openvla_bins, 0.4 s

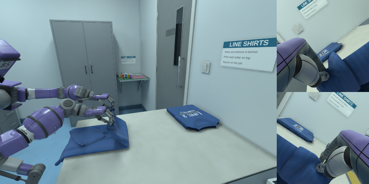R -162 166 726, 50 78 37, 83 -55 4, 0, tips 18 44 123, 20 60 126, 4 58 125, -12 52 122. L -190 110 904, 52 80 29, -85 51 11, 0, tips 18 -43 123, 16 -59 125, 4 -56 124, -12 -52 121. Base. Camera 1334, -2 -95 -30

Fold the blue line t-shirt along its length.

128 128 128 128 128 128 0 128 128 128 128 128 128 128 128 128 128 128 128 128 128 128 128 128 128 0 128 128 128 128 128 128 128 128 128 128 128 128 50 128 128
